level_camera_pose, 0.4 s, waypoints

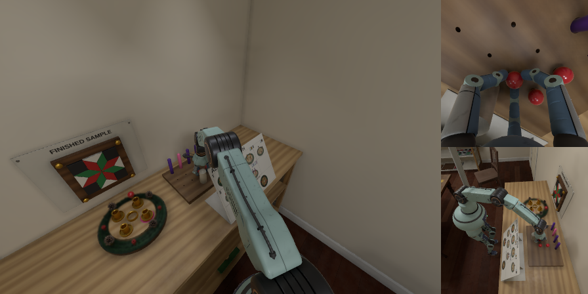R -125 729 723, -12 99 4, 54 3 84, 27, tips 0 -21 147, 18 11 146, -19 11 146. Base. Camera 782, 0 60 80, 100 0 0
R469682431488599504554503584027t500500500i500500500m500500500 B500500500

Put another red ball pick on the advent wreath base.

R468673431488599504554503584012t500513495i484490492m516490492
